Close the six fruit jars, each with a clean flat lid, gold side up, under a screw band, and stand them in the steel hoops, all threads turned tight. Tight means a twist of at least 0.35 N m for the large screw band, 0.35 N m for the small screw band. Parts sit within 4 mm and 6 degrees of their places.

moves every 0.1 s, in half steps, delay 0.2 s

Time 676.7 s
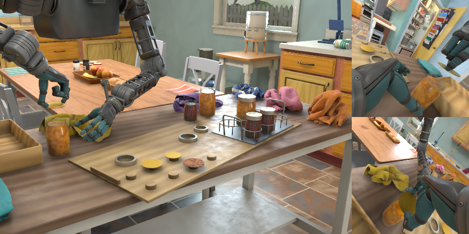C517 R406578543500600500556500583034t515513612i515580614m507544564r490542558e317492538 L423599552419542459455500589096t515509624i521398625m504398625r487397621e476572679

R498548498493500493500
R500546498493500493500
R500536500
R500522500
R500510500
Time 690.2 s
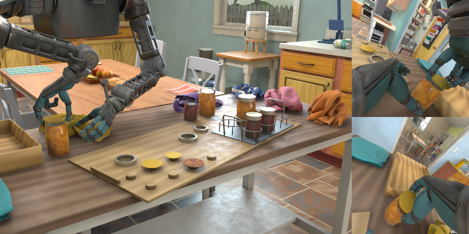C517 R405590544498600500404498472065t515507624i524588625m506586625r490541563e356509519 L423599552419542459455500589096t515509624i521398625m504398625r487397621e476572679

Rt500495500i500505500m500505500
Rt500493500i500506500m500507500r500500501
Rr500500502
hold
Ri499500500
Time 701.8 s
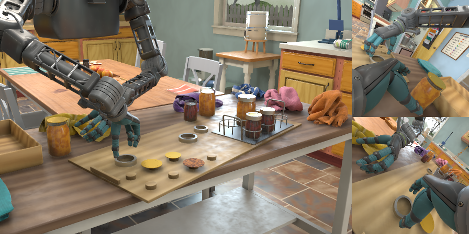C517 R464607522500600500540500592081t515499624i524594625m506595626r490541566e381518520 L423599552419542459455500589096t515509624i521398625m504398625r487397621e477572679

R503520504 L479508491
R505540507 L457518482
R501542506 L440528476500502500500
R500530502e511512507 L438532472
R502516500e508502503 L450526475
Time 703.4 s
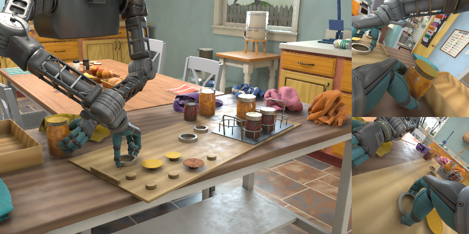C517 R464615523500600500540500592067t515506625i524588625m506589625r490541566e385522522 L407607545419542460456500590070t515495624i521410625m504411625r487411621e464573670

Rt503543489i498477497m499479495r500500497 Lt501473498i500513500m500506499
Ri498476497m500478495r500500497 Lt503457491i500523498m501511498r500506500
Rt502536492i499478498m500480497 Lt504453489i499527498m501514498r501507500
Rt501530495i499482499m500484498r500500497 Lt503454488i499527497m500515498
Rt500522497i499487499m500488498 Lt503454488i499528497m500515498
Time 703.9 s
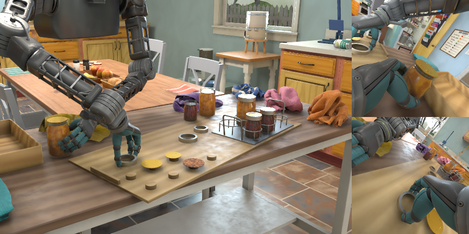C517 R464615523500600500540500592062t515510625i524586625m506586625r490541561e385522522 L407607545419542460456500590066t515492624i521411625m504411625r487414622e464573670

Rt500516499i499490500m500492499r500501497 Li499527497
R500496500t500512499i499492500m500494499 Lt503458490i500525498m501513498
R500480500t500510500i499494500m500495500r500501498 Lt502463493i500521499m501512499r500506500
R498460500500498500500t501517498i499492499m500493499r500501499 Lt501468495i500519499m500510499r500505500
R484434504500482500500t502527497i499487499m500488498 Lt501471496i499517499m500509499
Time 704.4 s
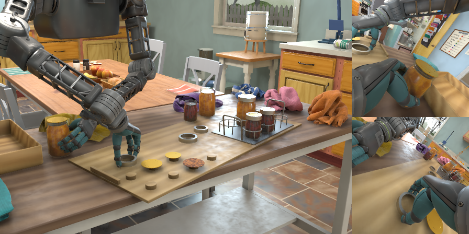C517 R464614523500600500540500592063t514508625i524585626m506586625r490542557e384521521 L407607545419542460456500590066t516492625i521411625m504411625r488414622e464573670

R465418513500460500500t503535494i498483498m500484497 Lt501473496i499516499r500504500
R440424520500436500500t502533494e474458487 Lt501474496m500508499
R419440529500416500500t502530495m500485497e478460489 Lt501469495i500518499m500509499
R408452533500408502500t502528496i499485499m500486498r500501499e475464491 Lt502463494i500520499m500511499r501505500
R402456536500406502500t502526497i499486499m500487498 Lt502461493i500522499
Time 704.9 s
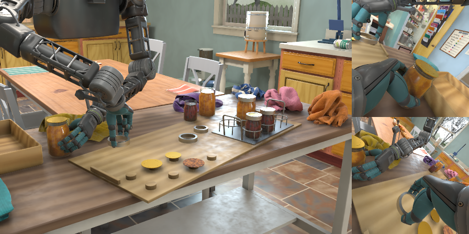C517 R452595527501600499496501600062t515509624i524585625m506586625r490542556e377511518 L407607545419542460456500590067t515493624i521411625m504411625r487414622e464573670

R402458536502406502500t501523497i499488499m500489498 Lt502461492r500506500
R402458536500406502500t501521498i499489500m500490499
R402458536500406502500t501519498m500491499e460474499 Lt502460492i499522498m500512499
R402460536500406502500i499490500e456472502
R404470535500406502500t501520498i498489499 Lt502461492
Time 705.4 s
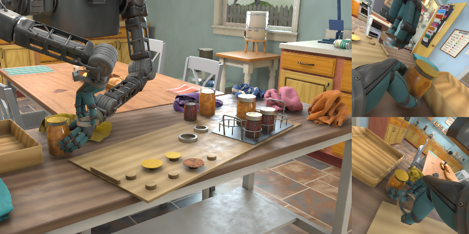C517 R426583537501600500421501561063t515508624i524585626m506586625r490543556e365504517 L407607545419542460456500590066t515493624i521411626m504411625r487414622e464573670

R410486533500410502500t501522498i498488499m500489498 Lt502462493i500521499m501511499
R437508525501426504500t501523497i499487499 Lt502464494i500520499m501510499
R467524513500446502500 Lt502465494i500519499r501505500
R490522503500472502500
R496508501500492502500
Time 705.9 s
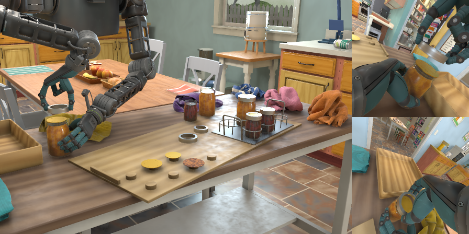C517 R407581544500600500400500497062t515508624i524585625m506586625r490543556e355502519 L407607545419542460456500590067t515493624i521411626m504412626r487414622e464572670

R500500500
R500500500500500500500t502522498i498488499
hold
R500502500
R500510500
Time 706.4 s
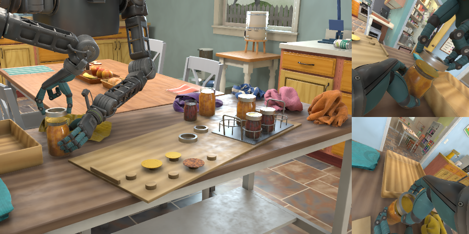C517 R406583544500600500401500489063t515508624i524585625m506586625r490543556e356503518 L407607545419542460456500590067t515493624i521411626m504412626r488414622e464572670

R498520500t501523497
R498524500t501525497m501489498
R500522500
R500518500
R500516500t501523497
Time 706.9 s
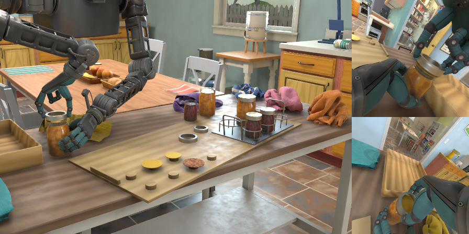C517 R406587544500600500401500489062t515508624i523585625m506586625r490543556e357504518 L407607545419542460456500590067t515493624i521411626m504412626r488414622e464572670

R500510500
hold
Rt500523498m500490499
hold
R498506502500504500500t500521498i499490499m500492499
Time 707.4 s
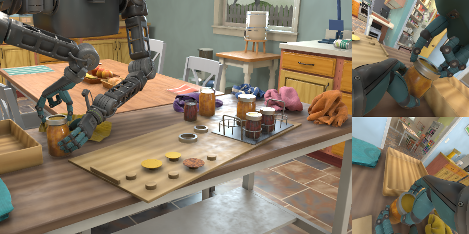C517 R406589544500600500401500489063t515508624i524585625m507585625r490543556e358505518 L407607545419542460456500590067t515493624i521411626m504412626r488414622e464572670

R498506502500528500500t500520498
R498506502500556500500t500521498i499490500e490498501
R498506502502580498500
R498504502502596498500
R497506505502602500500
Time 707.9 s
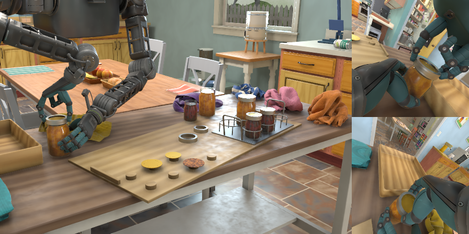C517 R406589544500600500403500525063t514508624i524585625m507586625r490543556e355505519 L407607545419542460456500590067t515493624i521411626m504412626r488414622e464573670

R498506502500604500500
R498506502500604500500t502522498i498489499m500491499
R499506504502604500500t502523498
R499506504502604500500
R499506504500602500500t502523498
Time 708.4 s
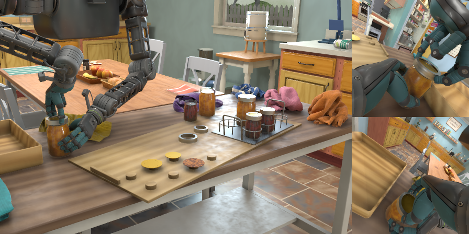C517 R406589544500600500456500590063t514507624i524584625m507585625r490543556e339503524 L407607545419542460456500590067t515493624i521411626m504412626r488414622e464573670

R499506504500602500500
R499506504500604500500
R499506504500604500500e425478557 Le496500501
R499506504502600500500 Le502498500
R501506504502590498500
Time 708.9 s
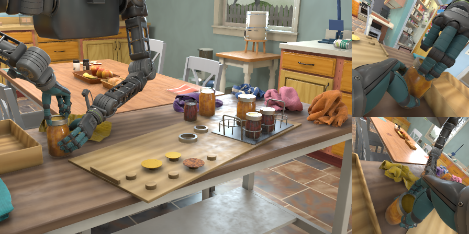C517 R406590544499600499547501588063t513507624i523584625m507585624r490543556e319498536 L407607545418542460456500590067t515493624i521411626m504412626r488414622e464573670

R501504504500572498500t504523498i499490500
R501504506500542500500
R501504504502516500500
R501504504
Rt505525498i499489499m500490499
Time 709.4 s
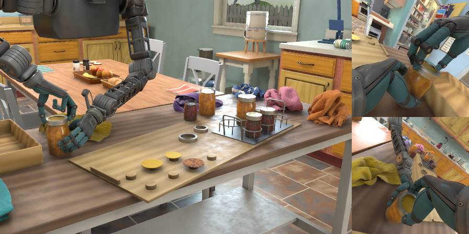C517 R406590544500600500590500544063t514507624i524584625m507585625r490543556e311495544 L407607545419542460456500590067t515493624i521412626m504412626r488414622e464572670

Rt504519499i499492500m500492500
Rt501506500i500497500m500497500
Rt500499500i500501500m500501500
Rt500497500i500503500m500503500
Rt500496500i500505500m500505500
Rt501493500i500509500m500509500r500498504
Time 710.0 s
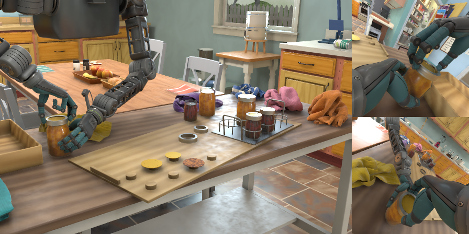C517 R406590544500600500590500544068t513504624i524586625m506587625r490543556e311495544 L407607545419542460456500590067t515493624i521411626m504411626r488414622e464573670

R500500500t501495500m500506500r500497506
Rr500498507
Rt501500500r500499506
hold
R500500500500496500500r500500503
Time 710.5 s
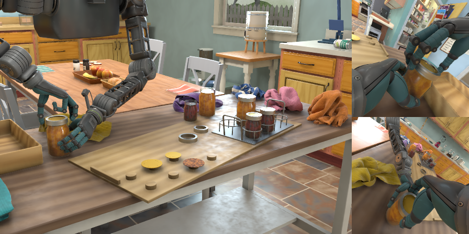C517 R406590544500600500590500544081t514499624i524594625m507594625r490540563e311495544 L407607545419542460456500590067t515493624i521411626m504412626r488414622e464573670

R500498500500472500500
R500496498498444500500
R500496498498420500500
R500496498500406500500 Lt503465494i499519499m500510499
R502498498500400500500
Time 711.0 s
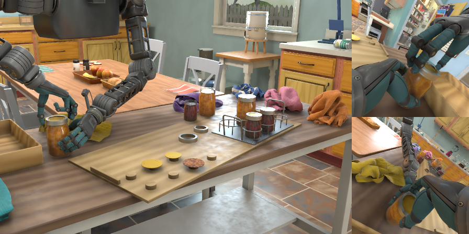C517 R405590544500600499567500574080t515499624i524594625m507594625r490540566e316497539 L407607545419542460456500590067t515493624i521411626m504412626r488414622e464573670

R502500498500398500500
R500500498500398500500
R500500498500398500500e577516457
R500500498498400502500
R502500498498400502500
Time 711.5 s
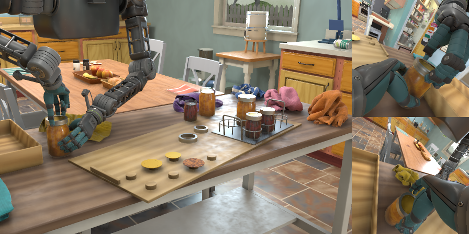C517 R406589544501600501470500595080t515499624i524594625m507594625r490540566e335502526 L407607545419542460456500590067t516493624i521411626m504412626r488414622e464573670

R500502500500398500500e567506475
R500500500500398500500
R502500498498400500500
R502502500498402500500
R500500500500414500500
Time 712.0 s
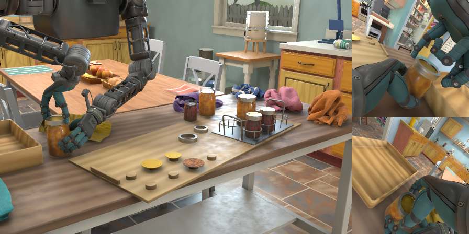C517 R406589544500600500405500531080t515499624i524594625m507594625r490540566e352505519 L407607545419542460456500590067t516493624i521411626m504412626r488414622e464573670

R500498500500432500500e524498497
R500500500500460500500
hold
hold
hold
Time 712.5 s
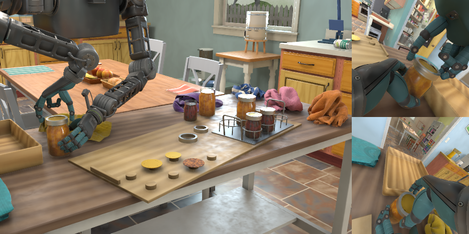C517 R406589544500600501401500489080t515499624i524594625m507594625r490540566e357505518 L407607545419542460456500590067t516493624i521411626m504412626r488414622e464572670

R502498502t500512500i500488500m500489500
Rt501512501i500495500m500495500r500500499
R502498502t500504500m500497500r500499500
Rt500504500i500498500m500498500
Rt501521498i499488500m500488499r500500498
R500500500500504500500t502538493i499480499m499480497r500500497
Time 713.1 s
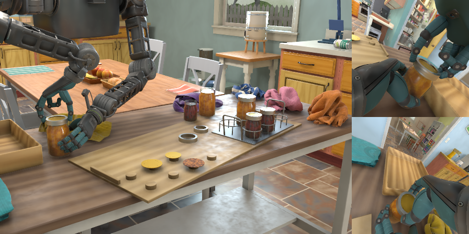C517 R406589544500600500401500489067t515507624i524589625m507588625r490540566e358505518 L407607545419542460456500590067t516493624i521411626m504412626r488414622e464573670

R500500498500528500500t503544489i498477497m499478495r500500497
R502500498500556500500t503541491i498479498m499480496r500500497
R500500498500580500500t503539491m500480496r500500497
R500500500500594500500t503533493i498482498m500483496r500500497
R500502500500600500500t503527496i498486499m501486498r500500497
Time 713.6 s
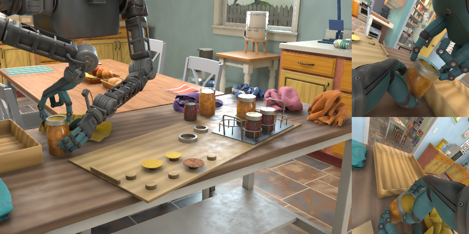C517 R406589544500600500403500526062t514509625i524586626m506586625r490540561e354505519 L407607545419542460456500590067t516493624i521411626m504412626r488414622e464572670

R500502500500602500500t502518499i499491500m501491499r500501497e445486514
R500502500500602500500t502509500i499496500m500496500r500501497
R500502500502600500500t501503500i499498500m500498500
R500502500502600500500t501509500i499496500m500496500r500502500
R500502498500600500500t501518499i499492500m500492499r500501501
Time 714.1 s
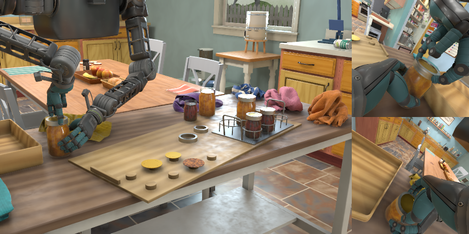C517 R406589544500600500474500597065t515507624i524586626m506586625r490541557e339503524 L407607545419542460456500590067t516493624i521411626m504412626r488414622e464573670

R500502500500600500500t502531496i498486499m500486498
R500502500500600500500t503540491i498480498m500481496
R500502500500600500500i498481498r500501499
R500502502502598500500t503536493i498482498m500483496
R502502502502588498500t503532495i498484499m500485497
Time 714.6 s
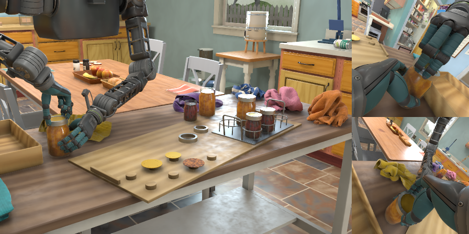C517 R406590543499600500563501577062t515509624i524585626m506585625r490543557e319498536 L407607545419542460456500590067t516493624i521411626m504412626r488414622e464573670

R502502502500570498500t503527496i498487499m500488498r500500499
R502502502500540498500t503521498i498490500m500491499
Rt502517499i498493500m500493499
Rt502514499i499494500m500494499
Rt501516499i499493500
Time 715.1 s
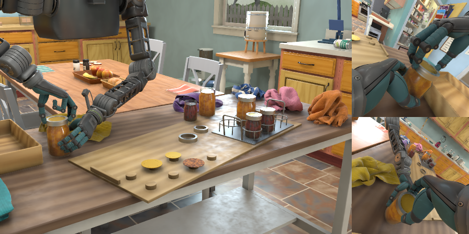C517 R406590543500600500590500544063t515507624i524586626m506585625r490543556e311494544 L407607545419542460456500590067t516493624i521411626m504412626r488414622e464573670

Rt501515499
Rt500505500i500498500m500498500
Rt500499500i500501500m500501500
R502500502500500500500t500497500i500504500m500504500
Rt500496500i500506500m500506500
Rt500493500i500507500m500508500r500498504
Rr500497506
Rt500498500r500498507
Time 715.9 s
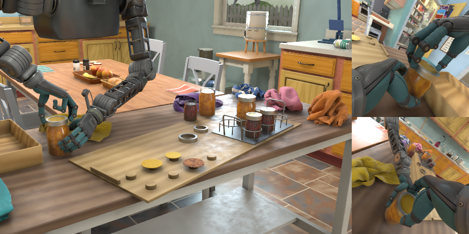C517 R406590544500600500590500544073t515502624i524591626m506590625r490543556e311494544 L407607545419542460456500590067t516493624i521411626m504412626r488414622e464573670

Rr500500506
Lt501465494
R500500498500494500500r500500502
R500502498500472500500
R502500500500444500500
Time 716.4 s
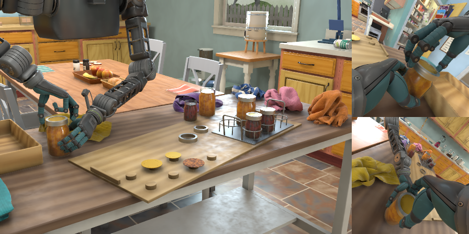C517 R406590544500600500590500545080t515499624i524594626m506594625r490541565e311494543 L407607545419542460456500590067t515493624i521411626m504412626r488414622e464573670

R502500500498420500500
R502500500498406500500
R502500502500400500500
R502500502500398500500e577522445
R502500502500398500500
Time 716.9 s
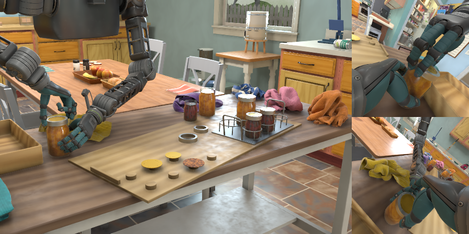C517 R407590544500600500544500590080t515499624i524594626m506594625r490540566e324500532 L407607545419542460456500590067t515493624i521411626m504412626r488414622e464573670

R502500500498400500500
R500500502498400502500e576514465
R498500502498400502500
R498500502500400500500e569504476
R498500502500398500500
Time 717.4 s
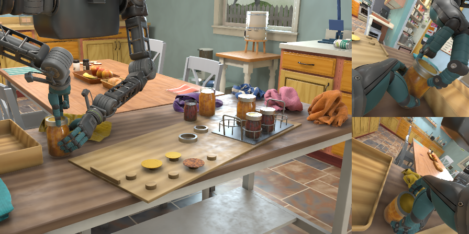C517 R407590544500600500452500588080t515499624i524594626m506594625r490540566e344504522 L407607545419542460456500590067t515493624i521411626m504412626r488414622e464572670

R498500500498398500500
R498502502498402500500
R498500502500414500500
R498500500500432502500
R500500500500462502500
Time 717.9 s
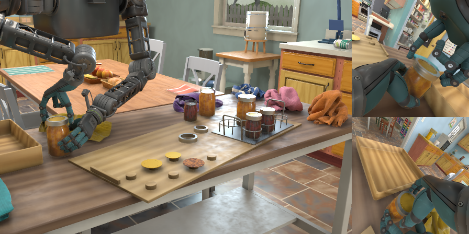C517 R407590545500600500400500506080t515499624i524594626m506594625r490540566e357505519 L407607545419542460456500590067t515493624i521411626m504412626r488414622e464572670

R500500500500488500500
hold
R500500500
Rt500507500i500495500m501494500
R502498498500500500500t500513500i500489500m501488500
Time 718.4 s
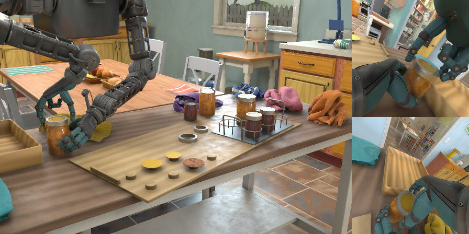C517 R406590545500600500401500489080t515499624i524594626m506594625r490540566e358506518 L407607545419542460456500590067t515493624i521411626m504412626r488414622e464572670

R501498496t500513500i500490500m500488500
R499498496t500502500i500501500m500497500
Rt501515500i499495500m500495499r500500499
Rt503533495i499486499m500487497r500500497
R502500498500504500500t504545489i498479498m500480495
R500500498500528500500m500479495r500500497e498494500
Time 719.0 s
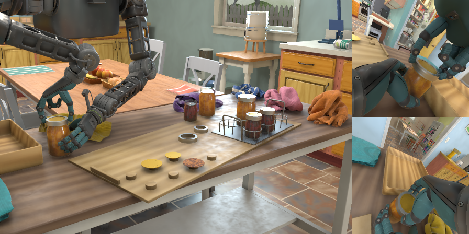C517 R406590544500600500401500489064t514508625i524587626m506586625r490540565e358506518 L407607545419542460456500590067t515493624i521411626m504411626r488414622e464572670

R500500498500556500500t504545488i498476497m500476494r500500497
R500500498500580500500
R498500498500596500500t506544488r500500497
R500500498500602500500
R500500498500602502500t506538491i497480498m500480496r500501497
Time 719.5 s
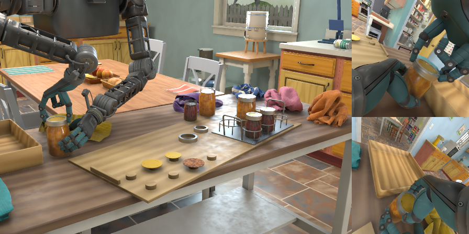C517 R407590544500600500406500535061t513510625i525586626m506586625r490540560e353505519 L407607545419542460456500590067t515493624i521411626m504411626r488414622e464572670

R498500498500602500500t506537492i497481498
R498500500500602500500
R498502500502602500500t505538491i497480498r500501499
R498502500502602500500
R498502500502604500500
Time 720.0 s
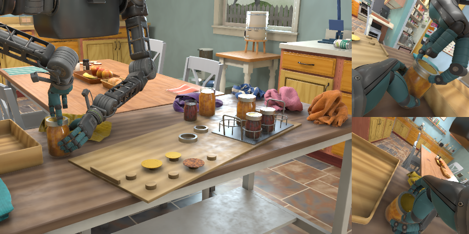C517 R407590543500600500483500598062t515509625i524586626m506585625r490541557e336503525 L407607545419542460456500590067t515493624i521411626m504412626r488414622e464572670

R498502502502604500500t504543489i498478498m500478495r499501499
R500502502500602500500t506543489e427478554
R502502502500600500500t513541490i496480497m498479495 Lt504464493i500521498m500511498r500505499e492504503
R502502500500592498500t520538492i495483498e442482550 Lt505462493i499522498m500512498
R502502500500576498500t523531495i495487499m497483497r500501499 Lt505461492i499523498m500513498e485502506
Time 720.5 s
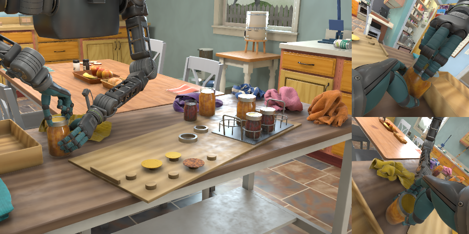C517 R406590543499600500562501579059t502511623i527584626m508585625r489543556e317497538 L407607545418542461457499590066t514492624i521411626m504411626r488413622e466572669

R502500500500546498500t525524498i495491499m497487498 Lt506462493
Rt523519499i495492499m498491498
Rt516511500i497495500m499499500 Lt507461492i499520498r500506500
Rt516514500i497493500m500499500r500500501 Lt508462493i498519498m499510498
Rt513512500i498493500m500498500 Lt506471497i499514499m499507499r500504500
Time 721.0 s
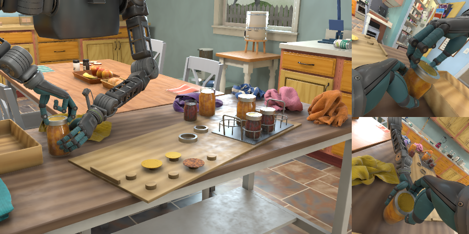C517 R407590542501600499589500545056t507512623i524585625m506580624r489544555e312494543 L406607545418542462458500591066t513494624i522413626m505412626r488414621e466572669

Rt505504501i500497500m500499500r500499500 Lt501490500i500504500m500502500r500501500
Rt500499500i501501500m500501500r500500499 Lt499500500i500498500m500498500r500498500
Rt500497500i501503500m500504500 Lt499502500i500496500m500496500r500495500
Rt502495500i500505500m500506500 Lt499503500i500494500m500494500r500493500
Rt507487500i500510500m500513500r500498505 Lt500510500i500490500m500490500r500490500
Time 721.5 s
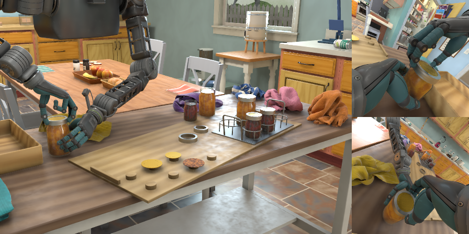C517 R407590543501600499590500544058t505510623i524586626m505581625r489544555e312494543 L407607545418542461457500590071t514498624i522412626m504412625r488414621e465572669

Rt511489501i500505500m501510501r501497507 Lt501509500i499494500m500494500r500492500
Rt510493501r500499506 Lt502504500
Rt504500501r500499506 Lt501498500i499500500
Rt501503500r500499505
Rt499503500 Lt501498500
